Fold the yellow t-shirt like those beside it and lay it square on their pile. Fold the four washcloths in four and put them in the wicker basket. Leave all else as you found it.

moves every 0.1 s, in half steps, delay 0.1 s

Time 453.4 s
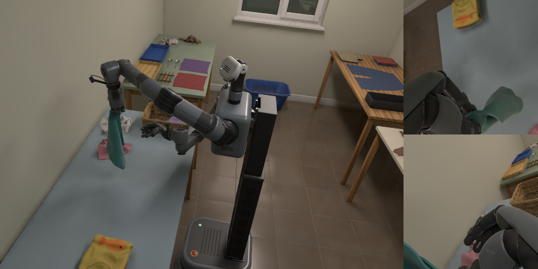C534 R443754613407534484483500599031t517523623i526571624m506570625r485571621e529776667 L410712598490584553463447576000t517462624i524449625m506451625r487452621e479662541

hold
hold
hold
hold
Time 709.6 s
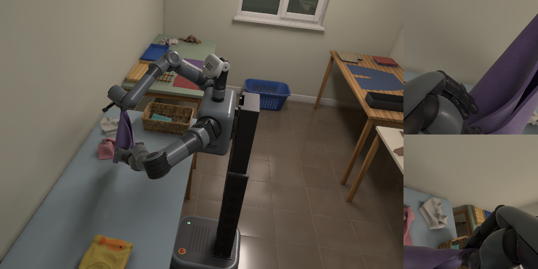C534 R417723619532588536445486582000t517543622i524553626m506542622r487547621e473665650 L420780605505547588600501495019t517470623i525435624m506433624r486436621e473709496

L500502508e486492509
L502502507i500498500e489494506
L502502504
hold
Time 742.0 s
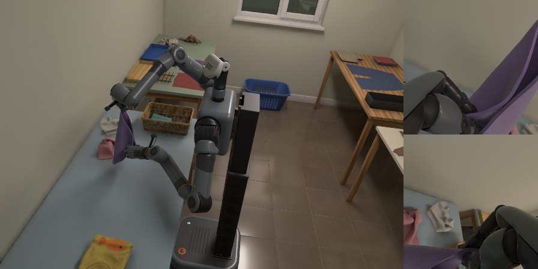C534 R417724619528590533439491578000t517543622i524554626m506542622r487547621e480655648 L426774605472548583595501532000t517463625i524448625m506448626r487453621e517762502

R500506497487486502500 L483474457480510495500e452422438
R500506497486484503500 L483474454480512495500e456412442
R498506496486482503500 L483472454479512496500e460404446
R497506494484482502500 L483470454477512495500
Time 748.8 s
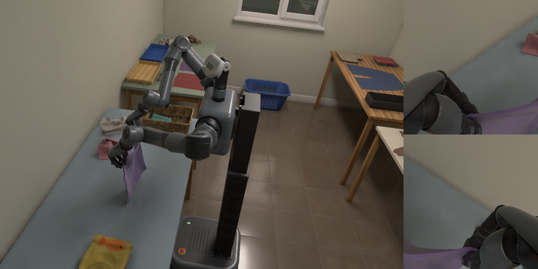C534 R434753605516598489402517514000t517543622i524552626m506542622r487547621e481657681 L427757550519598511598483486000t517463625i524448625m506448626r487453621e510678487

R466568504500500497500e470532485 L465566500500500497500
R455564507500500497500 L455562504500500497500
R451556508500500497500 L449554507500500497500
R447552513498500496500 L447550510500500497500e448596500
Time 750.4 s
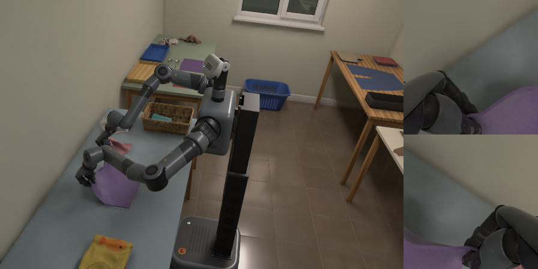C534 R389792611524596488404526513000t517543622i524553626m506542622r487547621e461695667 L382795556528596510595474486000t516463625i524448625m506448626r487453621e470731503

R461516507 L461514507
R465512505500500500500 L465512505
R472510504e498526479 L472508504500500500500
R484506502e500512486 L484506502
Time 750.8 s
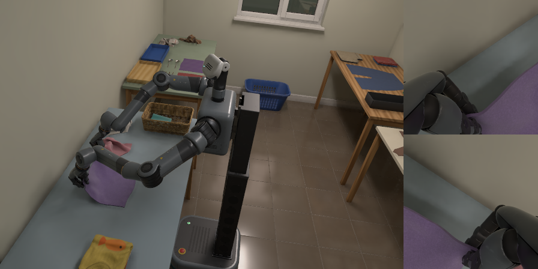C534 R381795612525596488405527513000t517543622i524553626m506542622r487547621e461702663 L374798557528595510595474486000t516463625i524448625m506448626r487453621e465733510

hold
R500498500
hold
hold
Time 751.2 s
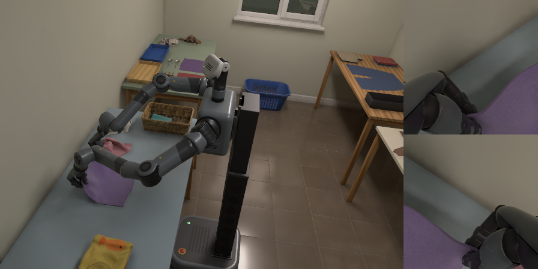C534 R381795612524596488404526514000t517543622i524553626m506542622r487547621e461703662 L373799557528596510595474486000t516463625i524448625m506448626r487453621e465733511

hold
hold
hold
hold
R508496500502500504500 L508492500499500504500
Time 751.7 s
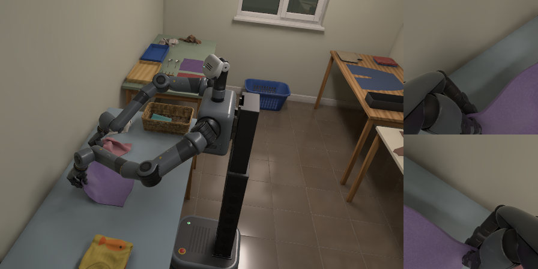C534 R380795612525596488404526514000t517543622i524553626m506542622r487547621e461703662 L373799557528596510595474486000t516463625i524448625m506448626r487453621e465733511

R517494500502500510500 L518488498499500510500
R524492498505500515500 L528484496499500516500
R531492496505500518500 L534482496499500518500e540486455
R535492498505500518500 L537482496501500520500
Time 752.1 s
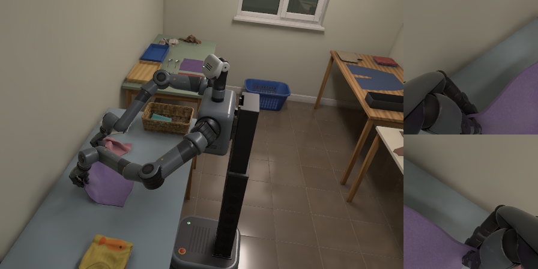C534 R384794612516598490403518514000t517543622i524553626m506542622r487547621e461695665 L377796557519598509597482486000t516463625i524448625m506448626r487453621e471732503

R538496500505500518500 L541486495499498521500
R542500499505500521500e505490532 L545492496499498524500
R542498499505500524500 L545496496499500524500
R545498496505500527500 L548500496501500525500
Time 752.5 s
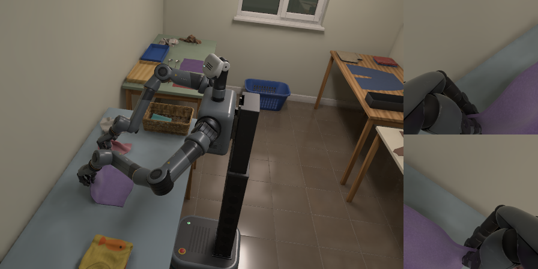C534 R392793612501600494401502515000t517543622i524552626m506542622r487547621e462691670 L386794556502600509599499486000t516463625i524448625m506448626r487453621e482731494

R547500494506500528500 L552500494502500527500
R548502493506500528500 L554500493501500528500
R548502496506500528500e499520513 L552502494501500528500
R547508497506500528500e498538517 L551508496502498530500
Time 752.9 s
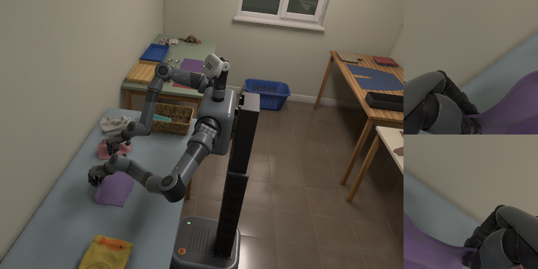C534 R402793611481598498403481514000t517543622i524552625m506542622r487547621e463693673 L396793555482598509597519486000t516463625i524448625m506448626r487453621e496733488

R544514497506500528500e496552513 L548514496502498530500
R542522499506502528500e496566507 L547522494502498530500t505464483
R541530497505502527500e497574503 L545530493501498528500e553538508
R541536497506500525500e501580499 L544536492499498527500e591566526
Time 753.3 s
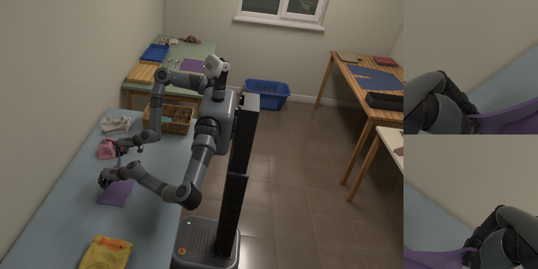C534 R411796611461592502409461513000t517543622i524552625m506542622r487547621e462705675 L406796555462592510591539487000t516462625i524447626m506448626r487453621e512742487

R541538497508500524500e505582494 L541536492501498525500e610588549
R540540499506502522500e510582493 L541540489501496523500e608578558
R540542499506502520500e514582494 L538540492499496521500e592564563
R534542499505502515500e518578495 L534542493499498518500e584558568
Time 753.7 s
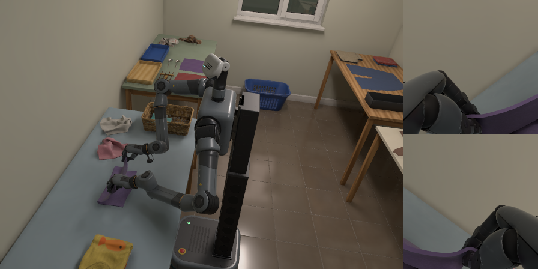C534 R419803610446584506417446512000t517543622i524552625m506542622r487547621e464722674 L415803554446584510583555488000t516462625i524447626m506447626r487453621e533758498

R530540498503502514500e521574498 L529544492500498514500e568544562
R527536498503500514500e523568499 L525542494500498511500e538520533
R523530499503500511500e524556501 L523534497499498510500e510498501
R513518498e516532501 L513518498500500506500e495490490
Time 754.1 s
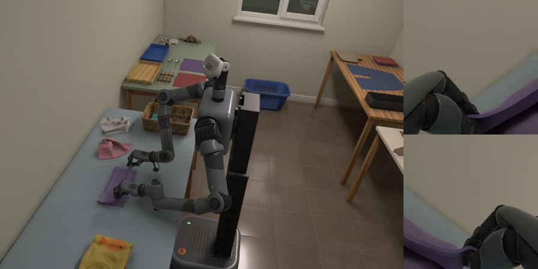C534 R425811610438578509423437511000t517543622i524552625m506542622r487547621e468737674 L421812553438578509577563489000t516462625i524447626m506447626r487453621e543763505

L503506500
R500502500
hold
hold
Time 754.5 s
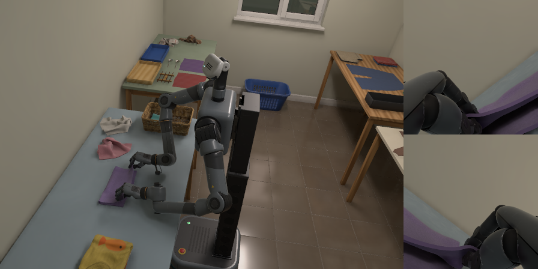C534 R426813609437577509424436511000t517543622i524552625m506542622r487547621e469738674 L421813553436577509576564489000t516462625i524447626m506447626r487453621e542762504

hold
hold
L500498500
hold
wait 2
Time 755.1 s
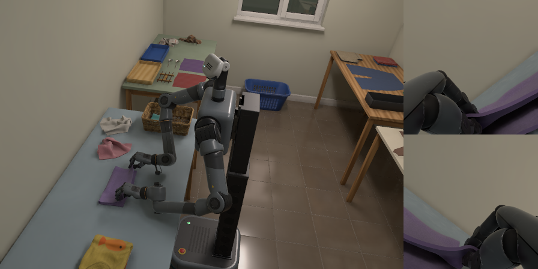C534 R426813609437577509424436511000t517543622i524552625m506542622r487547621e469738674 L421813553437577509576564489000t516462625i524447626m506447626r487453621e542762504

R501500501t503521490i499482492m500500499r500502500 Lt504468486i499518492m500510494r500498500
Rt501506497i500496497m500506500r499510501e506512508 L501500499t502485493i500505497m500499497r499490501
R503502500t500488501i501511500m500522503r499515500 L503500500t501506498i501490500m500488498r499484501
R504500501t500481502i501514500m500525504r499515500e510514510 L503500500t500514499i501486500m500489499r498483501
R506500500t499479502i501516499e507510507 L504500498t500516500i502484500m500487500r499491499
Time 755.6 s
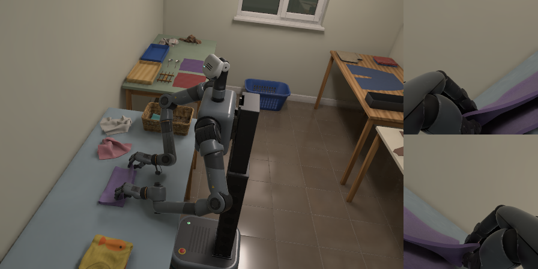C534 R426813609437577509424436511010t517534623i525561625m506560624r486561621e471740676 L422813553436577509576564489011t517466623i525439626m506438624r486438622e543762504

Rt500489500i501508499m500509500r499508500e504506501 Lt500510500i501492499m500493500r499493499
R503502497t500497500 L503500500t500503500i500498499m500497500
R501500499i500499500 L503500500i500501499
Rt500501500 Lt500499500i500501500
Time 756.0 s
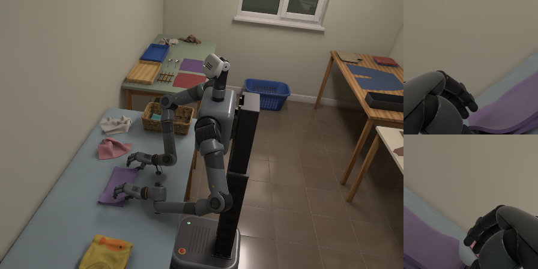C534 R427813609437577509424436511029t517524624i526569624m506568624r485569621e471741676 L423813552436577509576564489028t517476623i526431625m506431625r485431621e543761504

R501500501i500499500
hold
hold
R520496497 L518496498
R539490493 L537490496
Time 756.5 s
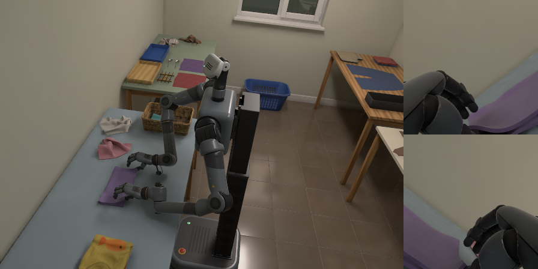C534 R428813609437577509424436511027t517525623i525569624m506569624r485569621e471741676 L424813552437577509576564489027t517475623i525431625m506431625r485431621e544760503

R544482492 L544484495500502500500
R534476493500496497500 L538478495499504499500
R517470500500486492500e485462522 L521472495497514492500
R502464504500478486500 L507466496497522486500
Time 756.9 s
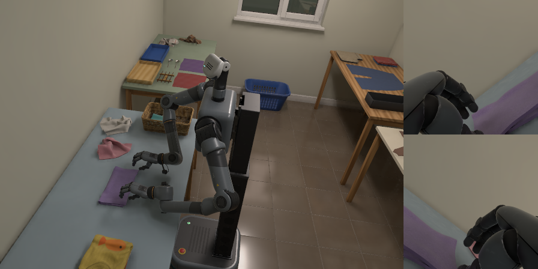C534 R436808608438579506422438508027t517525623i525569624m506568624r485569621e471739679 L432809551439578511577562485027t517475623i525432625m506431625r485431621e549753499

R496462507500476483500 L500460494497526483500
R497460506500476483500 L500458494495524485500
R500460506500480486500 L500460497495520487500e486460471
R502466504501484490500 L500468497498516490500e478458468
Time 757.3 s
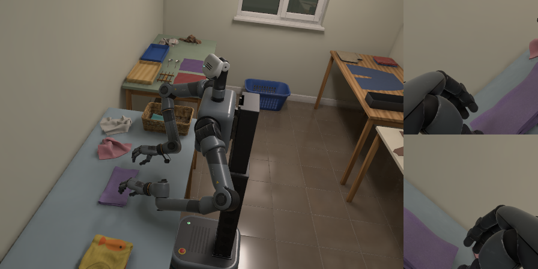C534 R436800609448585496415448494027t517525623i525569624m506569624r485569621e469725688 L432800550451585518580552469027t517475623i525432625m506431625r485431621e546744491

R500482503500490494500 L500484497500510494500e482470478
L499496499e491488492
Le499498499
R500500500 Le500502500
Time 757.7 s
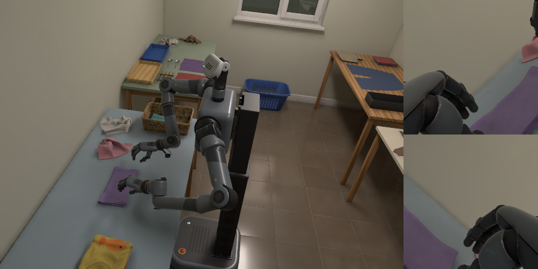C534 R436798609450587494414450490027t517525623i525569624m506569624r485569621e469721691 L432798550454587520579550466027t517475623i525432625m506431625r485431621e544740488

Le501502501
Le501500501
L500500500e500500500
Le500500500
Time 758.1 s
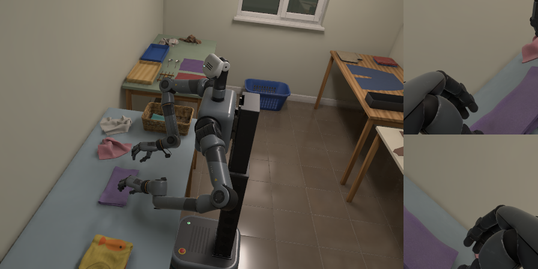C534 R436798609450587494414450490027t517525623i525569624m506569624r485569621e469721690 L432798550454586520579550466027t517475623i525432625m506431625r485431621e544740488

Le500500500
Le500500500
Le500500500
Le500500500
Le500500500
R497498500501498499500t500494500i501506500m500506500r499506500 L500498500499502499500t500506500i501494500m500494500r499494500
